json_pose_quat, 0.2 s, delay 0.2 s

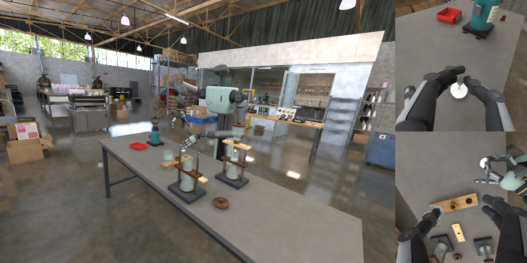R 563 -84 292, 3 -1 -100, -97 23 -3, 82, tips 0 -50 145, 23 48 147, 0 49 147, -23 101 131. L 415 -154 79, 40 -72 -57, -87 -50 1, 9, tips 0 13 144, 23 -2 144, 0 -14 147, -23 -95 136. Base. Camera 1544 980 640, -74 -63 -25, -66 75 7
{"right": {"position": [0.563, -0.084, 0.292], "rotation": [0.007, -0.621, 0.784, -0.012], "gripper": 0.082, "thumb": [0.000, -0.050, 0.145], "index": [0.023, 0.048, 0.147], "middle": [0.000, 0.049, 0.147], "ring": [-0.023, 0.101, 0.131]}, "left": {"position": [0.415, -0.154, 0.079], "rotation": [0.237, 0.769, -0.442, 0.397], "gripper": 0.009, "thumb": [0.000, 0.013, 0.144], "index": [0.023, -0.002, 0.144], "middle": [0.000, -0.014, 0.147], "ring": [-0.023, -0.095, 0.136]}, "base": [0.000, 0.000, 0.000]}

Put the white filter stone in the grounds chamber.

{"right": {"thumb": [0.000, -0.051, 0.145], "index": [0.023, 0.048, 0.146], "middle": [0.000, 0.050, 0.147], "ring": [-0.023, 0.103, 0.128]}, "left": {"position": [0.414, -0.134, 0.114], "rotation": [0.233, 0.774, -0.433, 0.399], "gripper": 0.000, "thumb": [0.000, 0.004, 0.141], "index": [0.023, -0.001, 0.144], "middle": [0.000, -0.002, 0.143], "ring": [-0.023, -0.089, 0.140]}}
